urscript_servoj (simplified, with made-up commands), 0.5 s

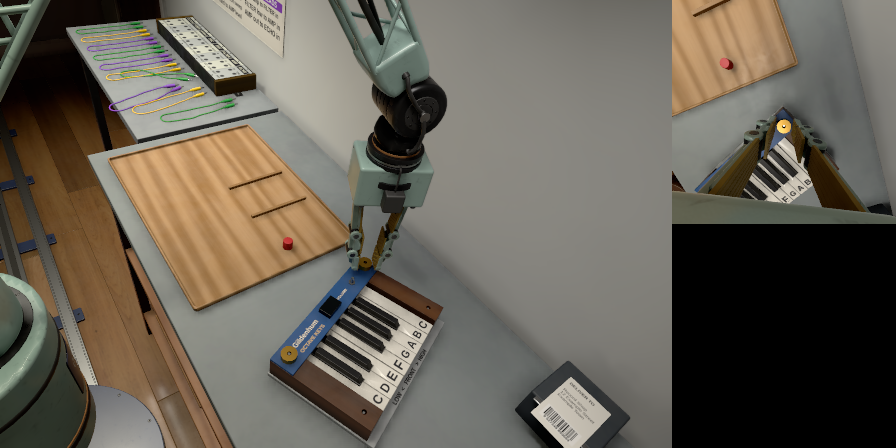R joints 23 30 115 0 35 103, 645 -263 95, 0 0 -100, 81 -58 0, 32. Torso joints 25. Base. Camera 142 -604 732, 55 48 -69, 74 -66 13
servoj([0.4025, 0.5223, 2.0126, -0.0055, 0.6062, 1.7921])
rq_move(208)
set_torso([0.025])
set_base([0.000, 0.000, 0.0000])

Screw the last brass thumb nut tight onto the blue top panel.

servoj([0.4031, 0.5227, 2.0149, -0.0032, 0.6008, 0.9724])
set_base([0.000, 0.000, -0.0002])
